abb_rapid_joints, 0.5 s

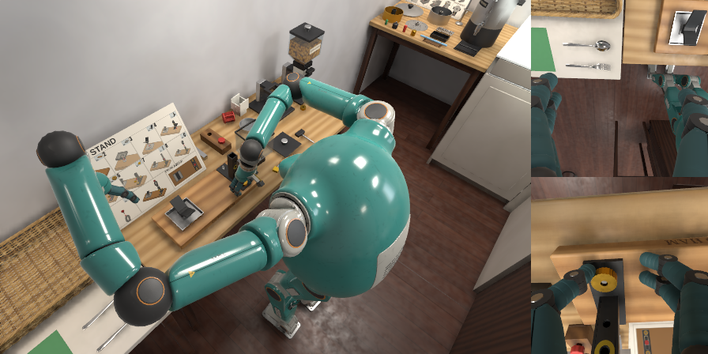R joints 93 26 -88 113 68 -80 20, 341 38 56, 17 1 -99, -1 100 1, 48, tips 0 -35 146, 12 30 146, -12 30 147. L joints -31 109 67 93 -69 110 -75, 332 494 380, 0 -1 -100, 0 -100 1, 126, tips 0 75 145, 12 -74 147, -12 -74 147. Torso joints 469. Base. Camera -196 552 1059, 40 -48 -79, -73 -68 4
T_ROB_R: MoveAbsJ [93.4,25.5,-88.3,112.8,68.2,-80.2,19.5], vmax, fine, tool0;
T_ROB_R: g_MoveTo 47.9;
T_ROB_R: Set_thumb [0.0,-35.4,145.9];
T_ROB_R: Set_index [11.5,29.7,146.3];
T_ROB_R: Set_middle [-11.5,29.6,146.5];
T_ROB_L: MoveAbsJ [-30.9,108.6,66.5,93.3,-69.0,110.4,-74.5], vmax, fine, tool0;
T_ROB_L: g_MoveTo 126.1;
T_ROB_L: Set_thumb [0.0,75.1,145.4];
T_ROB_L: Set_index [11.5,-74.1,146.5];
T_ROB_L: Set_middle [-11.5,-74.1,146.5];
Set_torso [468.8];
Set_base [0.0,0.0,0.0];

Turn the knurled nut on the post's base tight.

T_ROB_R: MoveAbsJ [94.0,21.7,-87.6,110.2,68.8,-81.2,20.5], vmax, fine, tool0;
T_ROB_R: g_MoveTo 39.7;
T_ROB_R: Set_thumb [0.0,-27.0,144.8];
T_ROB_R: Set_index [11.5,29.8,146.2];
T_ROB_R: Set_middle [-11.5,29.7,146.4];
T_ROB_L: MoveAbsJ [-30.9,108.6,66.5,93.2,-69.0,110.3,-74.5], vmax, fine, tool0;
Set_base [0.1,0.1,0.0];
